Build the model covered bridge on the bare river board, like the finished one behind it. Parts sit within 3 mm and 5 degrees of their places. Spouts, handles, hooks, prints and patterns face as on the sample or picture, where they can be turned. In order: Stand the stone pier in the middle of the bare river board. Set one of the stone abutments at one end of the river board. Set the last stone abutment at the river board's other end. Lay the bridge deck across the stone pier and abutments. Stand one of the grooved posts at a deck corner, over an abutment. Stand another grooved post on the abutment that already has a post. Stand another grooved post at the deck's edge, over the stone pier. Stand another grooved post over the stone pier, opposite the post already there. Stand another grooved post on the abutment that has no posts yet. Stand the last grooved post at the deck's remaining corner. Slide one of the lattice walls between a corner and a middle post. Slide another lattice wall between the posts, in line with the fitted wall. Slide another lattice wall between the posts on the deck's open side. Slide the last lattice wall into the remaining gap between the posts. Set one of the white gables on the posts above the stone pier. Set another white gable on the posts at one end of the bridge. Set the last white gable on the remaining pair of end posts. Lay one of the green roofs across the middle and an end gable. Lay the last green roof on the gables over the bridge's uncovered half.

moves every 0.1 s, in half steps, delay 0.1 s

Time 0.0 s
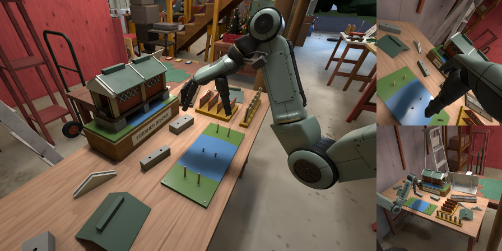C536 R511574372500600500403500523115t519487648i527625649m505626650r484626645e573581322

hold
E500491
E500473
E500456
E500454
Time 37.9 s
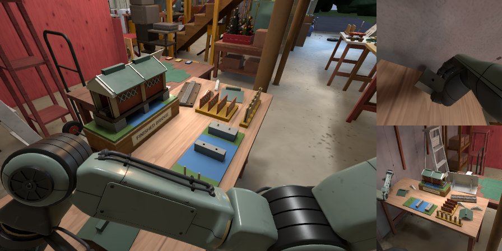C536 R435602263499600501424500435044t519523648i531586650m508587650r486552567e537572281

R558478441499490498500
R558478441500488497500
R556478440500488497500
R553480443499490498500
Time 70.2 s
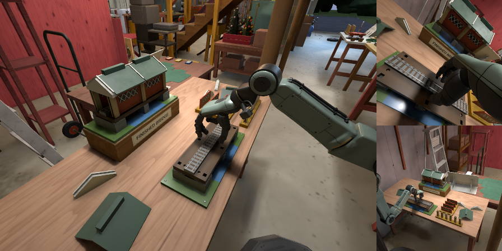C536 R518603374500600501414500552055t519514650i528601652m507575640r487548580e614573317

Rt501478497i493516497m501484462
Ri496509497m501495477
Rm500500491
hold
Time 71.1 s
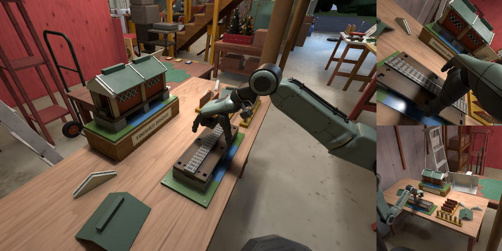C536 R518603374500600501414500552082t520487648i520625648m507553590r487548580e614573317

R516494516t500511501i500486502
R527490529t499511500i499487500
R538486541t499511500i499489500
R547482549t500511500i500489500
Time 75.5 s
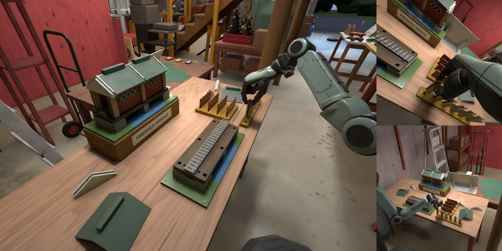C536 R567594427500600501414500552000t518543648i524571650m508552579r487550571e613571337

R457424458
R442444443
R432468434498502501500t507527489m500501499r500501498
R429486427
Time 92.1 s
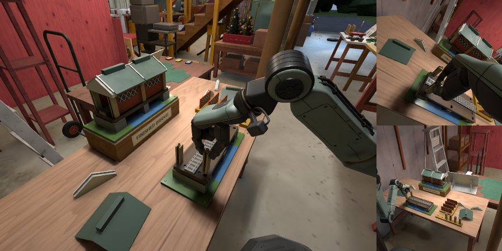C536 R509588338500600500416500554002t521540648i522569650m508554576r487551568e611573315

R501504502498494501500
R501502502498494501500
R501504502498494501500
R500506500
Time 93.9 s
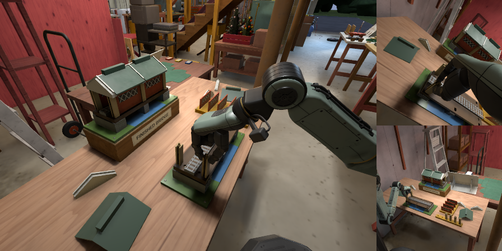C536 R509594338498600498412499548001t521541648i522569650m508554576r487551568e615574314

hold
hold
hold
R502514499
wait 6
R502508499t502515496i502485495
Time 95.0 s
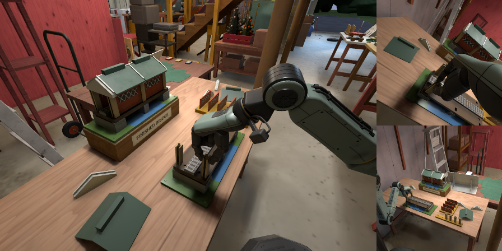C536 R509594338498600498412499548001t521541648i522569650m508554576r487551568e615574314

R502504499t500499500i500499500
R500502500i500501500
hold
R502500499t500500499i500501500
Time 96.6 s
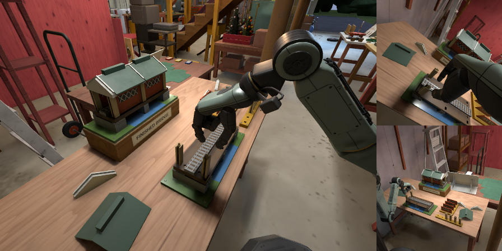C536 R512578342498600498412499548015t519532649i521580650m508552589r487549579e609573316

R558500591
R559506593502502499500
R558506591
R558506589
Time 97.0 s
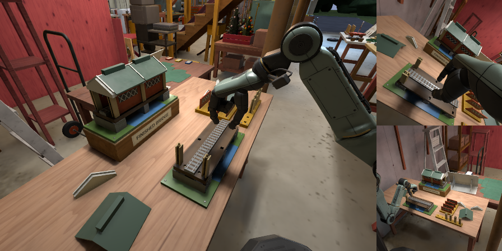C536 R525578362498600498413500549015t519532649i521580650m508552589r487549579e612573317

R556508590501502497500
R557508592
R558506591
R558504591
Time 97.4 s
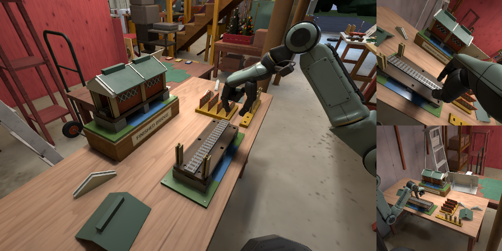C536 R538580383499600498413500549015t519532649i521580650m508552589r487549579e613573320

R558506591504502498500
R556506590
R556506590502502499500
R558506591
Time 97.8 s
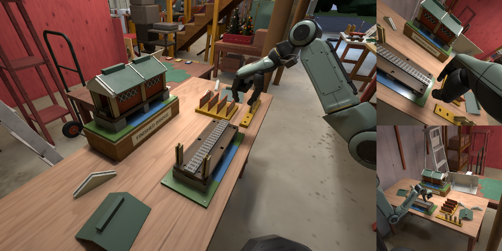C536 R551581403499600499413500550015t519532649i521580650m508552589r487549579e611572328

R558506591
R556506590
R556504590502502499500
R558504591
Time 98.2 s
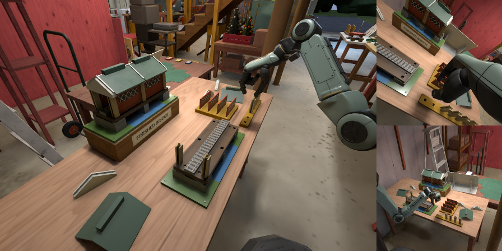C536 R564583424499600498414500550015t519532649i521580650m508552589r487549579e611570340

R558506591504502498500
R557510588
R545526571
R533542553
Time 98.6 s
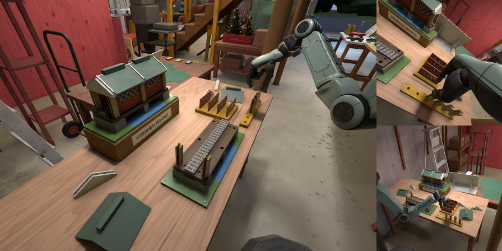C536 R577585444499600499414500551015t519532649i521580650m508552589r487549579e614565354

R517546527
R504538507
R497522499
hold
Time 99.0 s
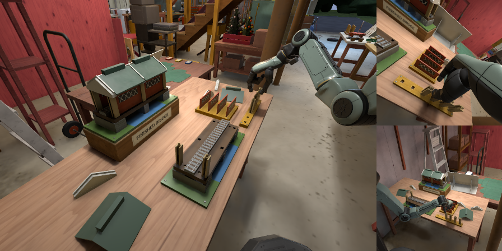C536 R580594449500600499414500551015t519532649i521580650m508552589r487549579e615564357

R499502498
hold
hold
hold
R499518498
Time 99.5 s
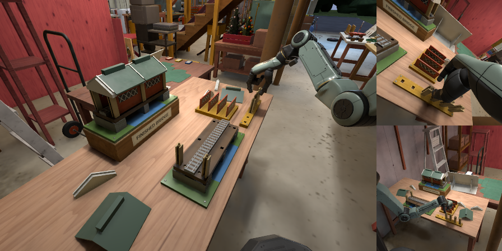C536 R580594449500600500414500551015t519532649i521580650m508552589r487549579e615564357

R501536497500502500500t500503500
R501544497t500506500i500496501
R500542500
R500534500t500505500i500495500
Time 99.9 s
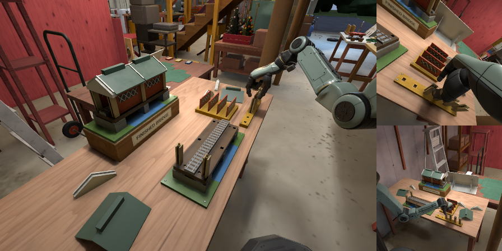C536 R580601449500600500415500552012t519535649i521580650m508552589r487549579e615565354

R500520500t500505500i501494500
R500510500t500505500i501493500
Rt500505500i501494500
Rt500505498i500493498
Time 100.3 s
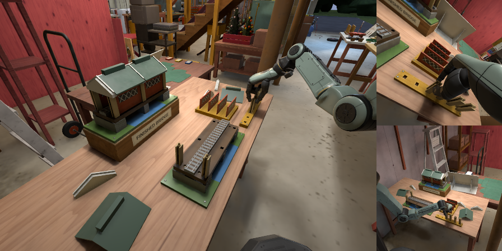C536 R580606449500600500415500552003t520540649i521573651m508552589r487549579e616565353

Rt502517494i503483494m500500497r500500498
Rt503527489i505473488m501500496r500500496
Rt504531488i506471487
Rt504531488i504470487m500500496r500500497
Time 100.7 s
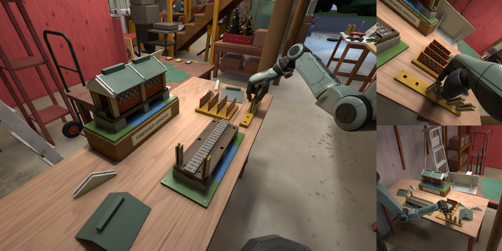C536 R580606449500600500415500552000t519542649i523571651m508552587r487549577e616565353

Ri503471487m500500496r500500497
R500496500t506531487m500500496r500500497
R500480500m500500496r500501497
R499458498m500500496r500501497
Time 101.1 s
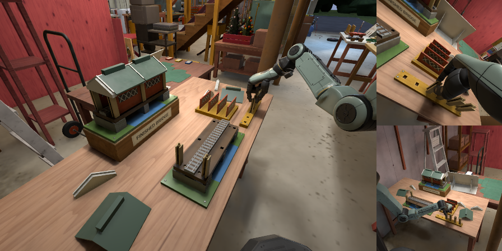C536 R580606449500600500415500552000t518542648i521570650m508552582r487549573e616565353

R491436491
R478424480t507530488m500501497r500501497
R457436459
R438458440
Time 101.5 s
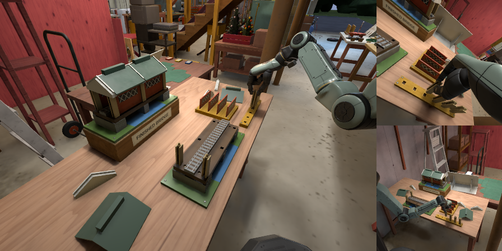C536 R578593447500600500415500552000t518543648i521571650m508553578r487550570e615565354

R429476432m500501499r500501498
R425482429500502500500
R425486429
R425486429498500501500
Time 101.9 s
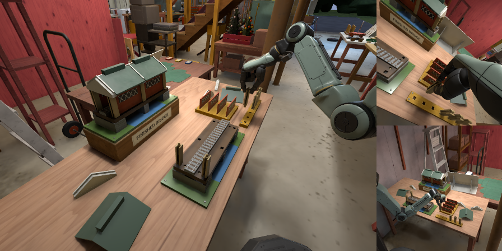C536 R563586432500600501415500553001t518542648i521570650m508554576r487551567e610568346

R425486429
R428486430498500501500
R428486430
R425486429
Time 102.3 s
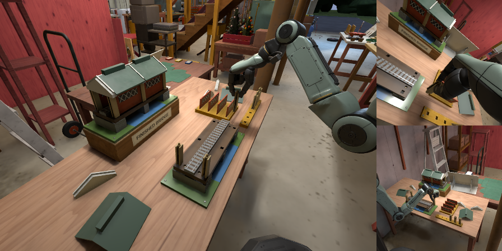C536 R546582416500600500415500553001t518542648i521570650m508554576r487551567e607570338

R425486429500502500500
R426486431
R426486431499500503500
R428486430499500503500
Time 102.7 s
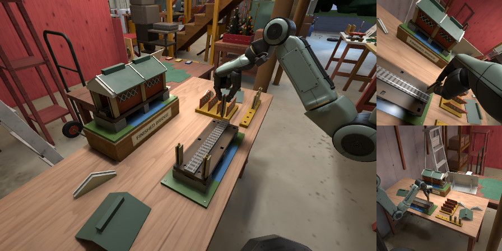C536 R529579400501600501416500554001t518542648i521570650m508554576r487551567e602570333

R428488430
R430496433
R444522446498502501500
R462546464
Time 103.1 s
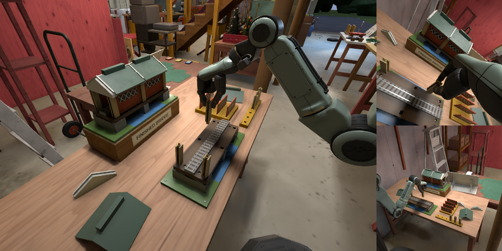C536 R513577385500600501416500554001t518542648i521570650m508554576r487551567e597570330

R482550483t508530487
R495538496
R502522499
hold
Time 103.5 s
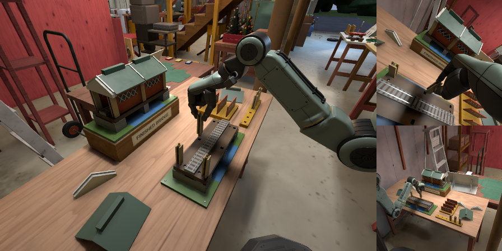C536 R508587379500600500417500555001t520542648i521571650m508554576r487551567e599571326

hold
hold
hold
R501502502501498502500
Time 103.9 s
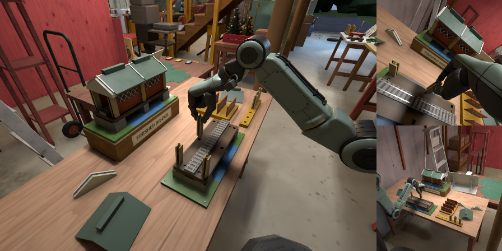C536 R508588379500600500417500555001t521542648i521571650m508554576r487551567e599571326

R503502501502496504500
R503504501502494504500
R502504499502496504500
R502508499501498502500
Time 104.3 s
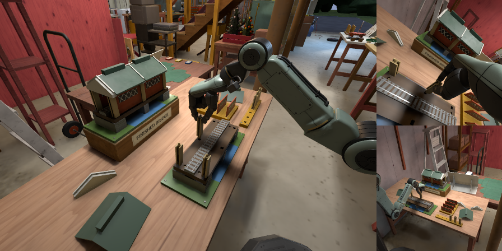C536 R508588380498600501415497552001t521542648i521571650m508554576r487551567e601571325

R500510500501498502500t505530488
R500512500
R502512499
R502508499
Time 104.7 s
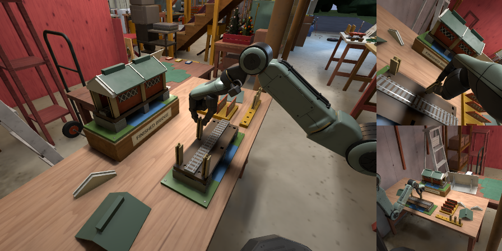C536 R508591380497600502414496552001t521542648i521571650m508554576r487551567e603572324

R500504500
hold
hold
hold
R500510500
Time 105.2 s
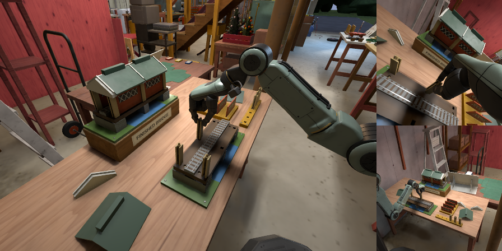C536 R508591380496600502414496552001t521542648i521571650m508554576r487551567e603572324

R500518500
R500522500
R502524499
hold
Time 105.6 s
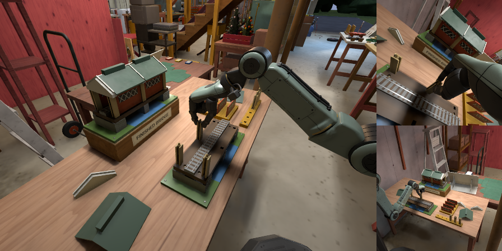C536 R508593380496600502414496552001t521542648i521571650m508554576r487551567e604572324

R500512500
Rt504529488
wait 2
R500506500t502515495i503485495
R500502500t501500500i500499500
R500502500t500499500i500501500
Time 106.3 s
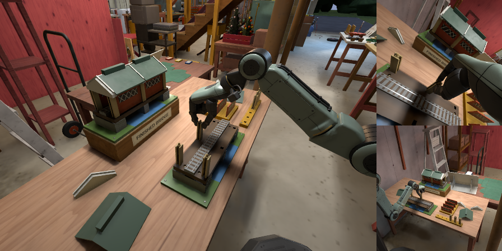C536 R508594380496600502414496552001t520542648i521571650m508554576r487551567e604572323

R500500500
Rt500500499
R500496500t500499500i500500499
R500480500t500496500i499504500m500500501r500500501
R501458502t500491500i499508499m500501504r500498506
